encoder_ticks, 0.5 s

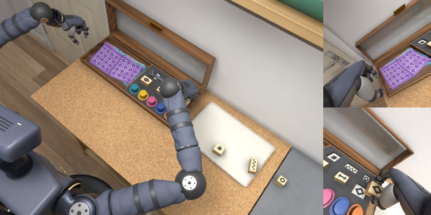R joints 108 45 -91 93 -107 80 -124, 624 -226 103, 0 -1 -100, 99 -12 0, 31, tips 15 24 124, 24 69 126, 6 70 125, -10 42 56, -22 42 51. L joints 111 55 -84 93 87 -79 36, 589 274 167, -1 -9 -100, -100 9 0, 19, tips 15 -23 124, 15 -70 126, 6 -43 74, -10 -41 66, -21 -39 60. Torso joints 461. Base. Camera 55 -492 1081, 43 27 -86, 57 -82 2
3275,2562,1009,3110,827,2953,636,31,15,24,124,24,69,126,6,70,125,-10,42,56,-22,42,51,3316,2679,1089,3105,3033,1146,2453,19,15,-23,124,15,-70,126,6,-43,74,-10,-41,66,-21,-39,60,461,0,0,2048

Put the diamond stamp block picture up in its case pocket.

3241,2535,997,3128,791,2932,686,16,19,43,119,22,57,123,6,62,123,-10,43,56,-21,42,51,3316,2680,1089,3105,3033,1147,2453,18,15,-24,124,15,-70,126,6,-43,74,-10,-41,66,-21,-39,59,461,0,0,2048
